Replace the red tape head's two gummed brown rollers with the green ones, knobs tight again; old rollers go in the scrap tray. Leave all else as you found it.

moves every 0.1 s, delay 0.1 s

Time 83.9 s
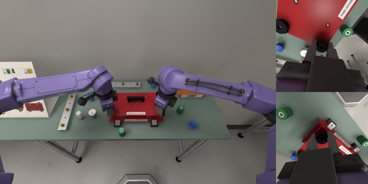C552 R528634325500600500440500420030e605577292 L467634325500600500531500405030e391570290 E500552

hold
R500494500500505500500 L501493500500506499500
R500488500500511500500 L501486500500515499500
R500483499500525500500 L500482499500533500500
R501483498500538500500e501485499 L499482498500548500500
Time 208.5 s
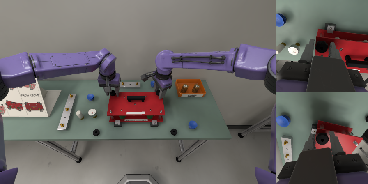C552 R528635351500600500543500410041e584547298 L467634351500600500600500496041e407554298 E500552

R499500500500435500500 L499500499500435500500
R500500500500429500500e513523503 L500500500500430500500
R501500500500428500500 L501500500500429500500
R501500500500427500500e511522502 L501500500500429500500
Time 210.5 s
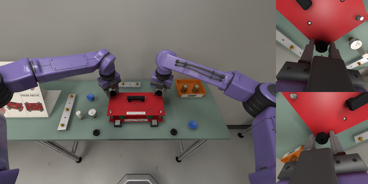C552 R528635352500600500403500524041e593577300 L467635351500600500430500428041e405560298 E500552

R500501500500428500500e500517498 L500500499500429501500
R500500500500428500500 L500500499500429501500
R500500500500428500500e500518497 L500500500500429500500
R500500500500436500500 L500500501500437500500
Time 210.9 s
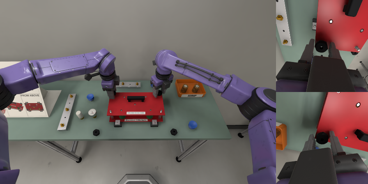C552 R528635352500600500418500443041e593582299 L467634351500600500506500400041e404563298 E500552

R500500499500457500500 L500500500500458500500
R500500500500479500460 L500500500500479500460
hold
hold
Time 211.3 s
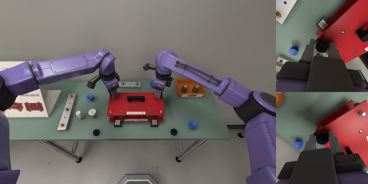C552 R528635351500600500462500408031e593586299 L467635351500600500558500419030e403564298 E500552

hold
R501500500500509500500 L500500500500509500500
R501500500500532500500e502494500 L500500500500532500500
R501500500500555500500 L500500500500555500500
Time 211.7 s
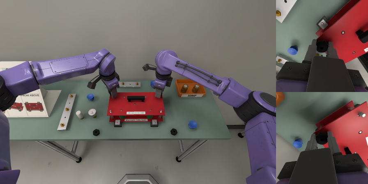C552 R528635351500600500461500408030e593586299 L467635351500600500558500418030e404564298 E500552

R501500500500570500500e502487501 L500500500500570500500
R500500500500575500500 L500500500500575500500
R500500500500577500500e501486501 L500500499500577500500
R500500500500577500500 L500500499500577500500
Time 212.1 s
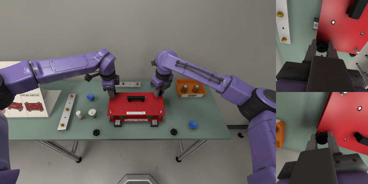C552 R528635351500600500406500465030e594580299 L467635351500600500480500402030e404561298 E500552

R500500500500577500500e499484502 L500500499500577500500
R500500500500577500500 L500500499500577500500
R500500500500577500500e499484501 L500500499500577500500e500497499
R500500500500577500500 L500500499500577500500
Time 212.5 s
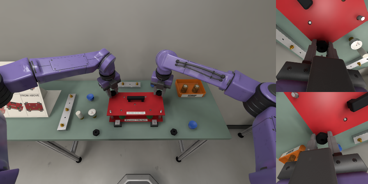C552 R528635351500600500409500541030e594575299 L467634351500600500417500444030e405560298 E500552

R499500500500577500500e497483501 L500500499499577500500
R499500500500577500500e498483500 L500500499499577500500
R499500500500577500500 L500500499500577500500
R499500500500577500500e497484500 L499500499500577500500
